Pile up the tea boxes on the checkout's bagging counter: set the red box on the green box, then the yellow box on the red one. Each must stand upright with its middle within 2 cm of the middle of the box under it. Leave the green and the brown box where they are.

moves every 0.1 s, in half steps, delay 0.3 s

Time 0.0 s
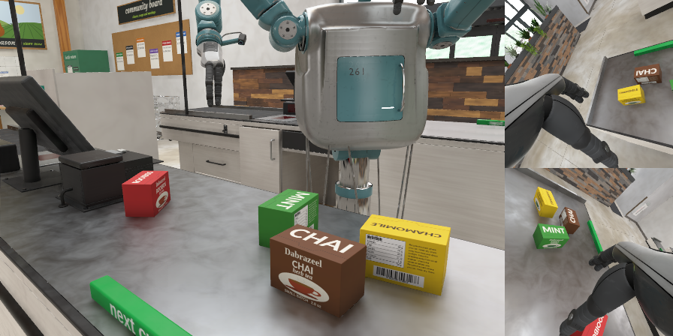C514 R477514477500600500504500400096t515488623i521606624m504606625e476413549 L575470442500600500496500600096t515512623i521394624m504394625e642444484

hold
R499500498
R499502491498502501500
R495504479497504502500
R493506466492506503500
R489508451488508504500
R488508439485512506500
R485506429482516506500
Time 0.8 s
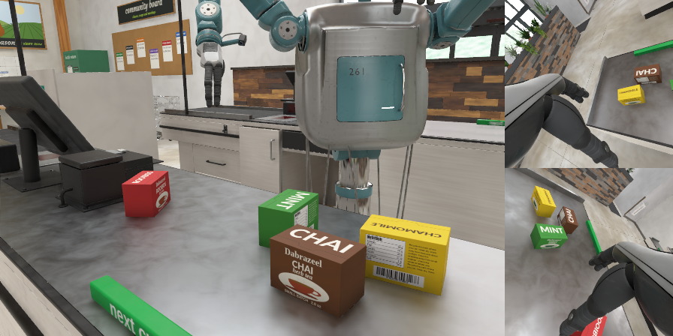C514 R476515475499600499503499400096t515488623i521606624m504606625e475414548 L575470442500600500496500600096t515512623i521394624m504394625e642444484

R482502421480522502500
R477498420477528502500
R470496421474536499500
R461494427475544496500e450598482
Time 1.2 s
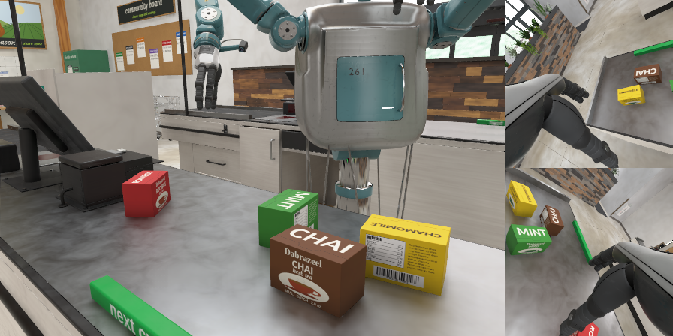C514 R473516463495599489495489401096t515488623i521606624m504606625e466423544 L575470442500600500496500600096t515512623i521394624m504394625e642444484

R453494438475550493500e455608486
R443498455477556489500e463614487
R431504473482562486500e471616494
R425514495487566482500e480616497
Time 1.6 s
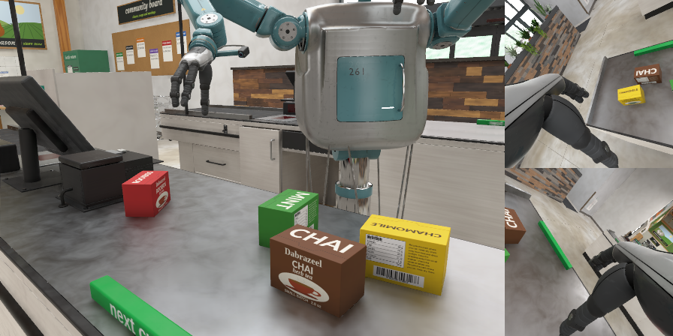C514 R466516445491596474469473409096t515488623i521606624m504606625e456440540 L575470442500600500496500600096t515512623i521394624m504394625e642444484

R423528516493568480500
R427540536498568480500e498606501
R433552554504566478500e505594506
R443554564508562477500e510588510
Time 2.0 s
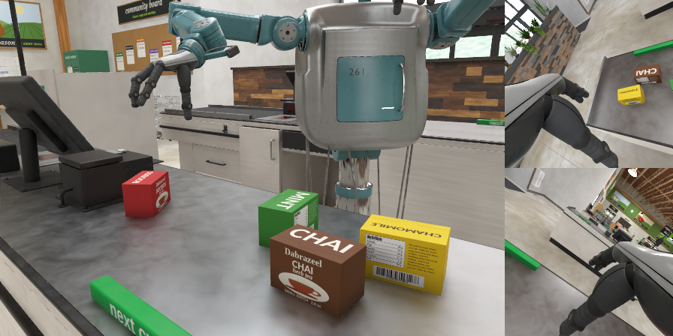C514 R452517439488594467431468435096t515488623i521606624m504606625e450464538 L575470442500600500496500600096t515512623i521394624m504394625e642444484

R456558569511556477500e514582512
R468556568510548480500e515568511
R477550561513540483500e514556509
R486538549511532487500e512540506
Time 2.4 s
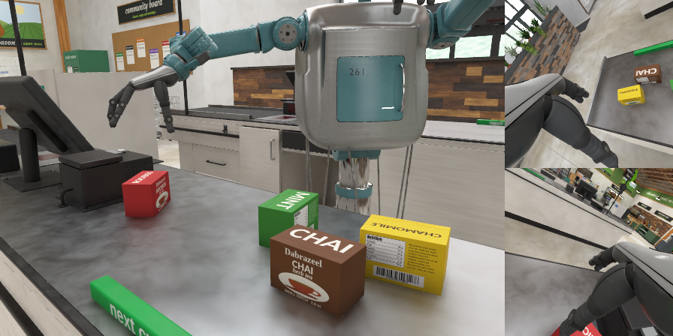C514 R438527450490596474404484476096t515488623i521606624m504606625e450485540 L575470442500600500496500600096t515512623i521394624m504394625e642444484

R493526535509522491500e509528506
R498516521505512494500
hold
hold
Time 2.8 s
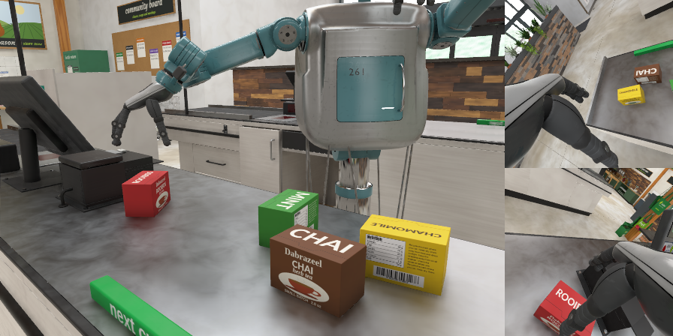C514 R433537463497599484400498506096t515488623i521606624m504606625e453497542 L575470442500600500496500600096t515512623i521394624m504394625e642444484

hold
R500524503
R499552506501498502500t500504501i500497501m500498500
R499574506t500502501i500498501
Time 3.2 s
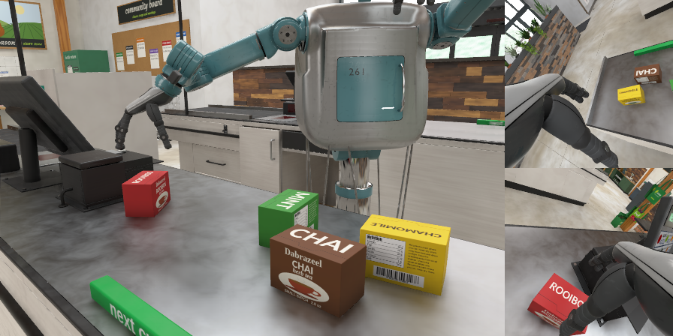C514 R433539466499599486401500511096t515488623i521606624m504606625e454499542 L575470442500600500496500600096t515512623i521394624m504394625e642444484

R500582503t500504501i500498501m500499500
R500578500t500499500i500501500m500499500
R500564500i500501500
R500544500
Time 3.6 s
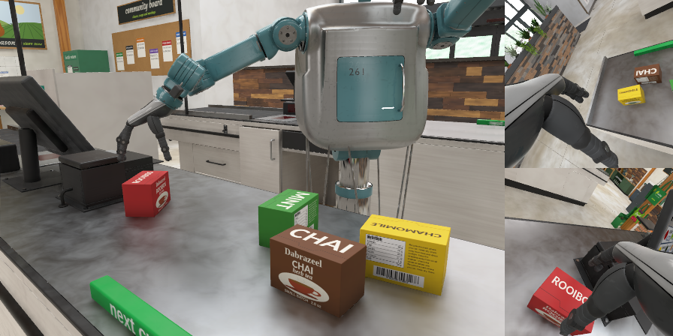C514 R433549466498599487401500510096t515490624i521604625m504605625e455503544 L575470442500600500496500600096t515512623i521394624m504394625e642444484

R500528500
R500514500e500500500
hold
hold
